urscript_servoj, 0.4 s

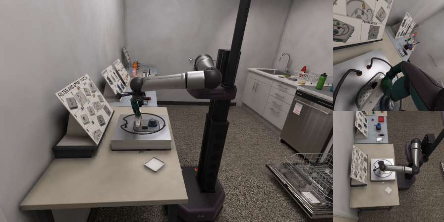R joints -79 93 -80 90 54 74 65, 473 162 154, -20 -7 -98, 32 -95 0, 19, tips 13 29 124, 23 61 126, 6 66 125, -10 43 56, -22 42 51. Torso joints 883. Base. Camera 414 1124 589, -11 -91 -40, -99 9 6
servoj([-1.3870, 1.6291, -1.4042, 1.5726, 0.9499, 1.2839, 1.1372])
rq_move(204)
set_thumb([0.013, 0.029, 0.124])
set_index([0.023, 0.061, 0.126])
set_middle([0.006, 0.066, 0.125])
set_ring([-0.010, 0.043, 0.056])
set_little([-0.022, 0.042, 0.051])
set_torso([0.883])
set_base([0.000, 0.000, 0.0000])

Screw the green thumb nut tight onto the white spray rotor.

servoj([-1.2286, 1.6303, -1.4146, 1.4033, 0.9426, 1.5908, 1.5057])
rq_move(244)
set_thumb([0.017, 0.046, 0.119])
set_index([0.022, 0.052, 0.123])
set_middle([0.006, 0.055, 0.121])
set_ring([-0.011, 0.043, 0.056])
set_little([-0.021, 0.042, 0.051])
set_torso([0.884])
set_base([0.000, 0.000, 0.0002])
